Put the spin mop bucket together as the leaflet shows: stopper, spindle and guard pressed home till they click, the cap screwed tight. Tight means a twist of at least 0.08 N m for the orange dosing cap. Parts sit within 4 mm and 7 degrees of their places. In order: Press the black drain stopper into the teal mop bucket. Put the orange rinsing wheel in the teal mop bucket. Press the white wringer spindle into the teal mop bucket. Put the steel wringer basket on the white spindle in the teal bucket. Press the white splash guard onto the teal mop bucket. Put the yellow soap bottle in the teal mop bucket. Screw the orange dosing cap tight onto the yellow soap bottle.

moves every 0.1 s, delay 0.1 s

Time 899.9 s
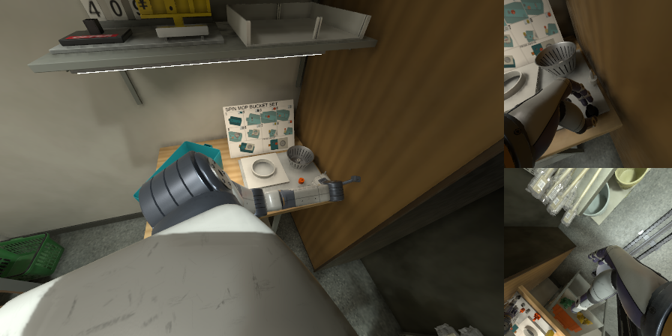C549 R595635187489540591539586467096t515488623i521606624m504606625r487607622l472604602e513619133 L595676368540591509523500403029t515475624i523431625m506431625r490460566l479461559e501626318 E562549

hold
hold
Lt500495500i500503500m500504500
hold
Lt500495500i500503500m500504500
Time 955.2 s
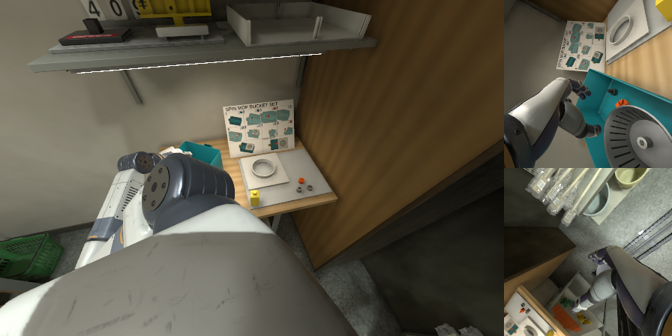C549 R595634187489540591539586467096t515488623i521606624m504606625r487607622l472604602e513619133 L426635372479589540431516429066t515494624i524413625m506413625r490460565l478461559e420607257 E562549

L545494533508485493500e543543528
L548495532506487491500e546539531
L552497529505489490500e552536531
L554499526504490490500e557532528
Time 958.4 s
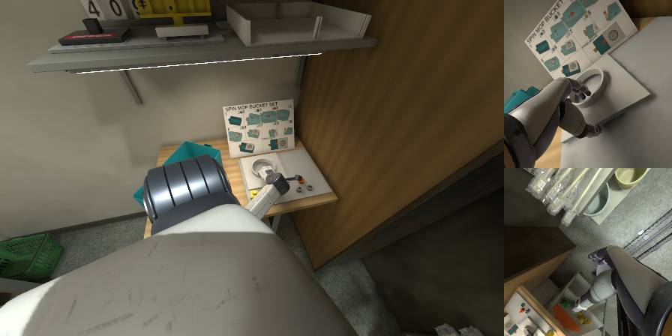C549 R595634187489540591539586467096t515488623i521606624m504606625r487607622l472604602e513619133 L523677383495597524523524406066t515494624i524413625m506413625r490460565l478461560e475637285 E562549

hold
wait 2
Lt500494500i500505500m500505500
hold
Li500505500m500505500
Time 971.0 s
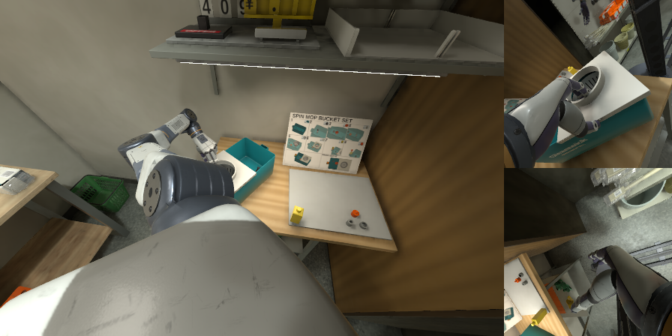C549 R595635187489540591539586467096t515488623i521606624m504606625r487607622l472604602e513619135 L451647387515598484429521567046t516486624i524425625m507425624r490457556l478458551e424585338 E562549

L500500501
L500497501
L500496500
hold
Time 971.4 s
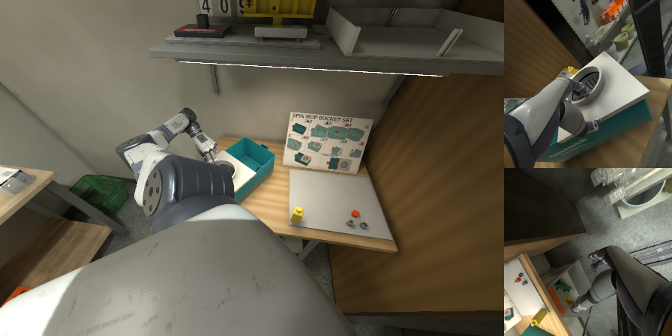C549 R595634187489540591539586467096t515488623i521606624m504606625r487607622l472604602e513619133 L451646386514598484429521567046t516486624i524425625m507425624r490457556l478458551e422585336 E562549

hold
hold
L501498500t503463490i498518496m499517495
L501499500t501487498i499506499m500506498
Lt500501500i500499500m500499500
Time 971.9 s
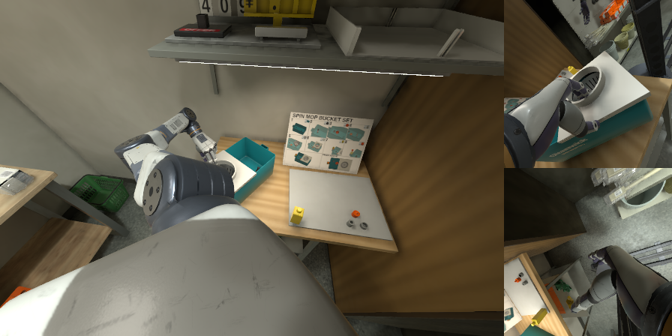C549 R595634187489540591539586467096t515488623i521606624m504606625r487607622l472604602e513619133 L451646385514598484429521567046t516486624i524425625m507425625r490457556l478458551e422585335 E562549

L500498499500500500500t500503500i500497500m500497500
L500497500t500504499i500495500m500495500
L500496500t500509499i500487500m499487500r500502504l501502503
L501489499t499507500i500491500m499491500r500501503l500501503
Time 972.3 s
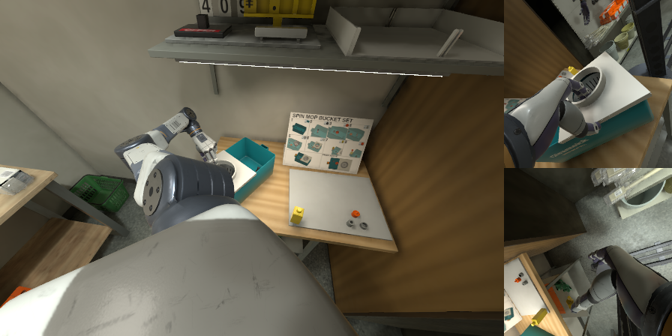C549 R595634187489540591539586467096t515488623i521606624m504606625r487607622l472604602e513619133 L451646386514598484429521567052t516489624i524423625m507422625r490457556l478458551e422585336 E562549

L502479498t499502500i500496500m499496500r500502507l500501504
L507471495502500500500r500500504l500501502
L514471491505499499500t500497500r500500504l501502504e484496484
L521478486511497498500r500500502
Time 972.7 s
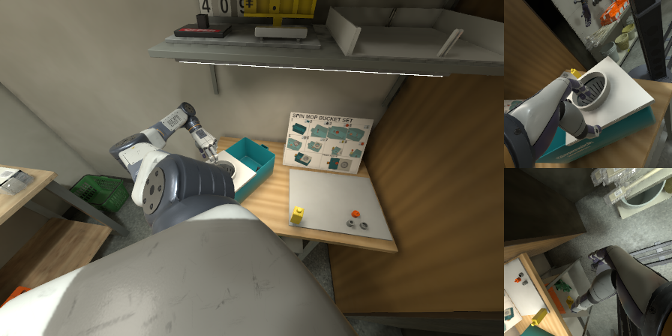C549 R595634187489540591539586467096t515488623i521606624m504606625r487607622l472604602e513619133 L452639385514598485429521567066t515495624i524414625m506413625r490459562l478460555e420583334 E562549

L526486483516496497500r500500502l501501503
L530494480518496497500r500500502
L533499478519496497500l500500502e491525460
L536502477519496497500r500501501e498533458
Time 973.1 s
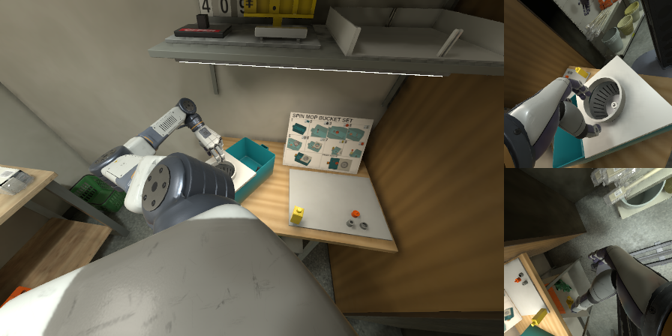C549 R595634187489540591539586467096t515488623i521606624m504606625r487607622l472604602e513619133 L462632380517598504426510567064t515493624i524414625m506414625r490459565l479461558e413586322 E562549

L537503477519496496500r500501501
L537503478519496496500
L537504478519496497500
L540504478516496496500
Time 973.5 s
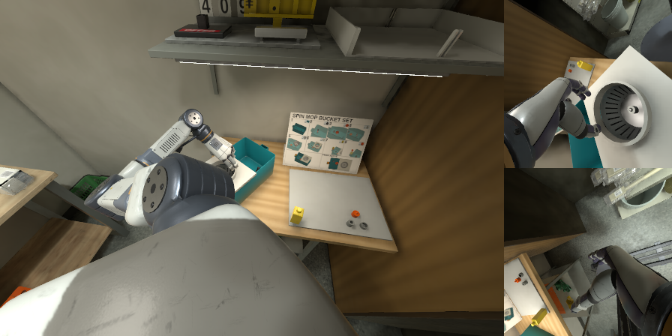C549 R595634187489540591539586467096t515488623i521606624m504606625r487607622l472604602e513619133 L476633372519593530423496563064t515493624i524414625m506414625r490460566l478461560e412598306 E562549

L543504478511496495500
L547505479504495493500
L551506479498495492500
L553507479495495492500
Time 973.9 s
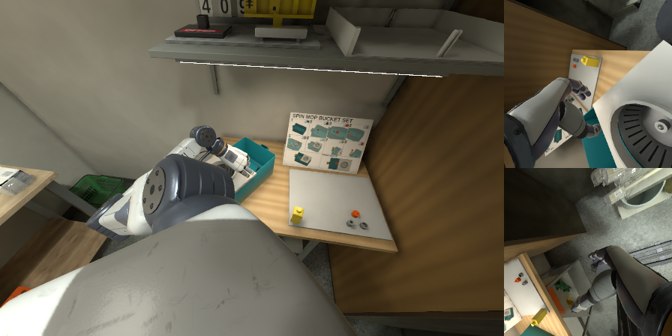C549 R595634187489540591539586467096t515488623i521606624m504606625r487607622l472604602e513619134 L493634364522586546419490557064t515493624i524414625m506414625r490460566l478461560e415605297 E562549

L553507479494496492500e516516507
L552508477495495494500e516514509
L552509475495495497500e520517510
L552509474496495500500e528521511
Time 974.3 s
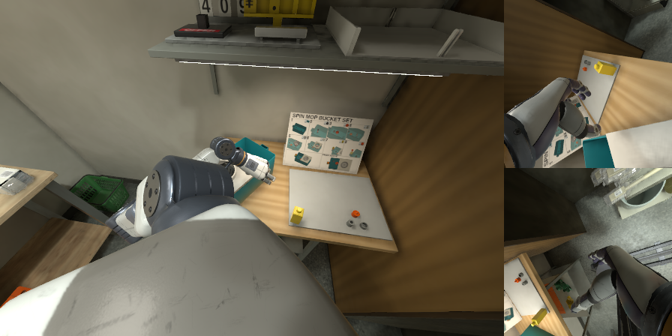C549 R595634187489540591539586467096t515488623i521606624m504606625r487607622l472604602e513619133 L514637355527587542414502552064t515493624i524414625m506414625r490460566l478461560e421612299 E562549

L552509475496495502500e535524512
L551509474496494503500e539525510
L550510472496494504500e543525506
L544509469497495503500e541523499
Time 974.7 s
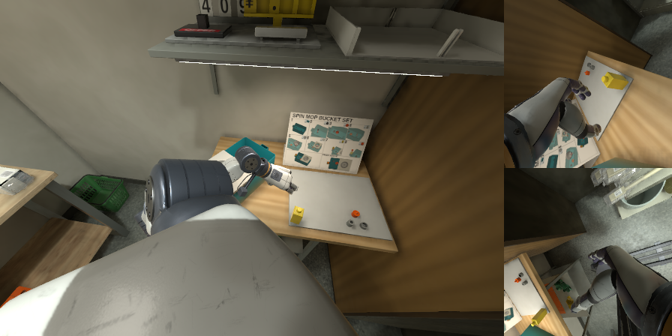C549 R595634187489540591539586467096t515488623i521606624m504606625r487607622l472604602e513619133 L531640347524589539411503546064t515493624i524414625m506414625r490460566l478461560e434620304 E562549

L536508469497496503500e536520493
L527512473498497502500
L520516480498497502500
L511518489
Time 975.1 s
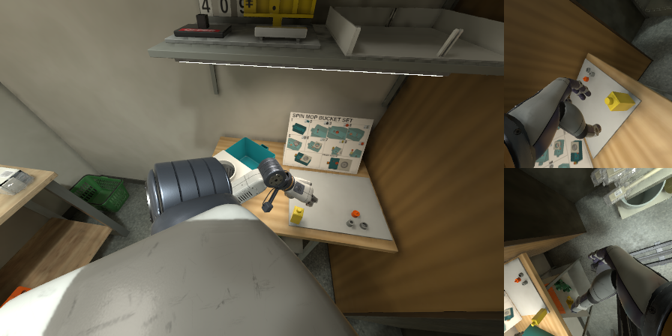C549 R595634187489540591539586467096t515488623i521606624m504606625r487607622l472604602e513619133 L548645334516592537408501539064t515493624i524414625m506414625r490460566l478461560e448629302 E562549

L505517495
L501511499
L499505500
hold
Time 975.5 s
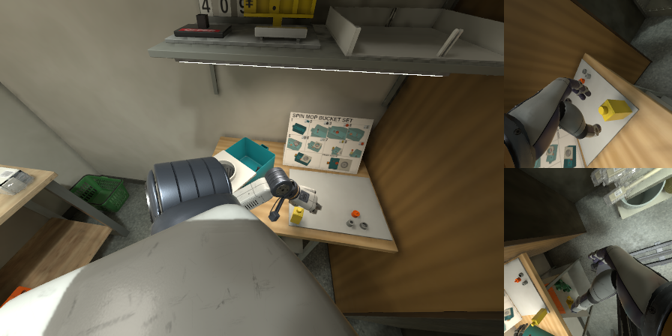C549 R595634187489540591539586467096t515488623i521606624m504606625r487607622l472604602e513619133 L551651330514592536407500538064t515493624i524414625m506414625r490460566l478461560e450630298 E562549

hold
hold
L500510501500499500500t500494500i500503500m500502500
L500520501500498500500t501480499i500510500m500509499r500500498l501499498
L500528501500498500500t500492500i500504500m500503500r500500499l501500500
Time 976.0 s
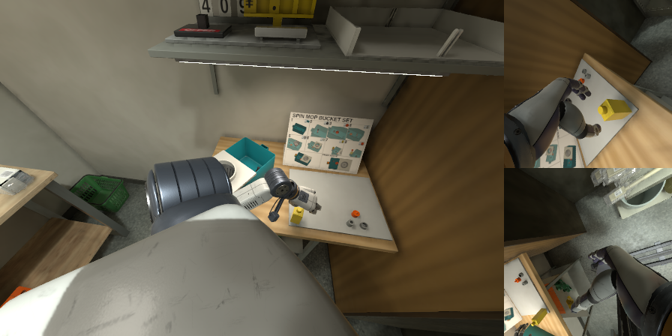C549 R595634187489540591539586467096t515488623i521606624m504606625r487607622l472604602e513619133 L551652331515592536407500537063t515492624i524414625m506414625r490460566l478461560e450630298 E562549

L500528500t501480497i499511499m500511499r500500498l501499498
L500523500t499508501i500498500m500498501r500500501l500500501e498501489
L500517500e499501491
L500509500t500515502e500501495
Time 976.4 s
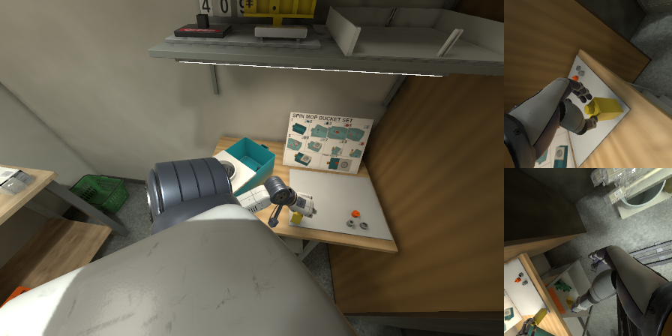C549 R595634187489540591539586467096t515488623i521606624m504606625r487607622l472604602e513619133 L551663331514592536407500536037t515475623i523424625m506423624r490460565l479461558e449630295 E562549

Lt500506500e499500499
L500500500i500499500
hold
Lt500499500
Lt500494500i500505500m500505500
hold
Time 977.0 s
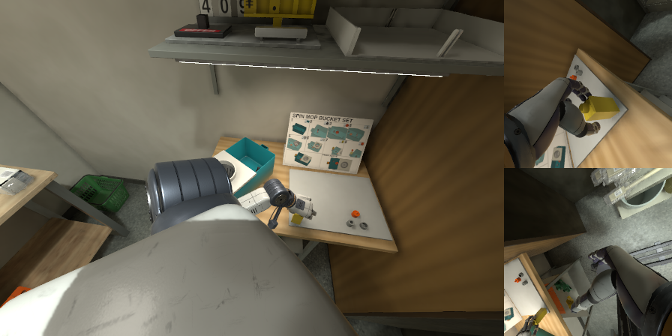C549 R595634187489540591539586467096t515488623i521606624m504606625r487607622l472604602e513619133 L551665331514592536407500536056t515489624i523419625m506418625r490460566l479461560e449630293 E562549

Li500505500m500505500
Lt500496500i500505500m500505500
Lt500496500i500505500m500505500
Lt500496500i500505500m500505500
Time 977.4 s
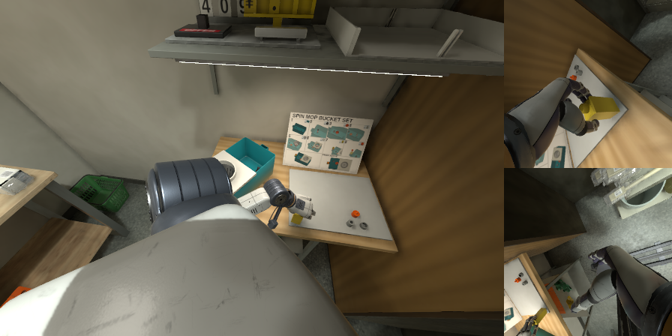C549 R595634187489540591539586467096t515488623i521606624m504606625r487607622l472604602e513619133 L551665331514592536407500536044t515483624i523424625m506424625r490460566l479461560e449630293 E562549

Lt500496500i500505500m500505500
Lt500501500i501500500m500505500
Lt501493499i500502500m500503499r500500499l500500499
L500499500t501485497i499506499m500505498r500500497l500500497
